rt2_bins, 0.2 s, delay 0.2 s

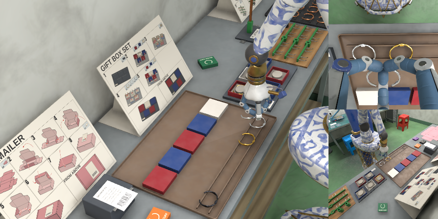R 364 -3 91, -7 0 -100, 51 86 -3, 3, tips 0 -9 132, 9 4 132, -9 5 132. Base. Camera -44 1222 1172, 42 -65 -63, -86 -50 -6

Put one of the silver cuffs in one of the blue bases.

0 131 91 129 128 128 128 255 128 128 128 128 128 128 128 128 128 128 128 128
